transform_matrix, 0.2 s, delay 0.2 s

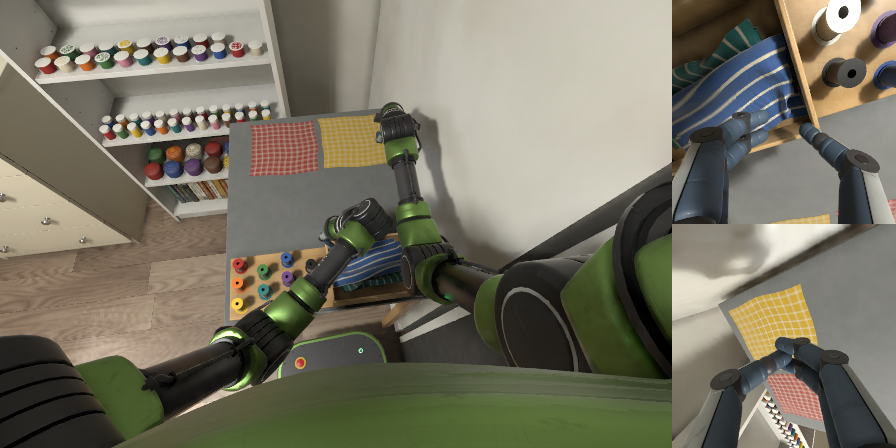R 735 -283 173, 41 -2 -91, -87 31 -40, 0, tips 0 -1 139, 12 -1 144, -12 -1 144. L 410 -84 90, 0 0 -100, 47 88 0, 33, tips 0 26 145, 12 -25 146, -12 -25 146. Base. Camera 95 -13 907, 43 -8 -90, -18 -98 0
right matrix: -0.287 -0.866 0.409 0.735 -0.952 0.306 -0.020 -0.283 -0.108 -0.395 -0.912 0.173; gripper: 0.000; thumb: 0.000 -0.001 0.139; index: 0.012 -0.001 0.144; middle: -0.012 -0.001 0.144
left matrix: -0.882 0.470 0.000 0.410 0.470 0.882 -0.002 -0.084 -0.001 -0.002 -1.000 0.090; gripper: 0.033; thumb: 0.000 0.026 0.145; index: 0.012 -0.025 0.146; middle: -0.012 -0.025 0.146
base: 0.000 0.000 0.000

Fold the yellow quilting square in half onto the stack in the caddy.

right thumb: 0.000 -0.007 0.143; index: 0.012 0.003 0.146; middle: -0.012 0.003 0.146
left matrix: -0.757 0.653 0.000 0.417 0.653 0.757 0.004 -0.073 0.002 0.003 -1.000 0.116
